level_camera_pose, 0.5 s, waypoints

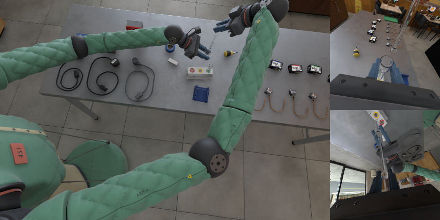R 229 599 544, -56 75 35, -53 1 -85, 17. L 230 795 548, 86 48 -19, -21 0 -98, 28. Camera 995, 2 95 30, 100 -2 0
R557650386444575535447501415017 L558699387586548481479500402028

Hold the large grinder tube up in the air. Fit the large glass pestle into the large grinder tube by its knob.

R556650387445575535447501415000 L558699387586548481479500402024
